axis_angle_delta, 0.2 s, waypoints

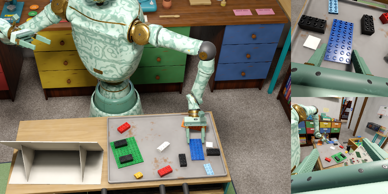R 416 -114 475, -7 99 -11, 91 11 39, 110. L 234 620 24, 65 38 -65, 49 -87 -1, 63. Base. Camera 1378 903 1490, -63 -31 -71, -47 88 2

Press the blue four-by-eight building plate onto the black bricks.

right position: 0.1 0.0 0.0; rotation: -0.62 -0.16 -0.77 0.3
left position: 0.7 -1.1 2.5; rotation: 0.13 -0.10 0.99 0.5; gripper: 5.3
base: 0.0 0.0 0.0
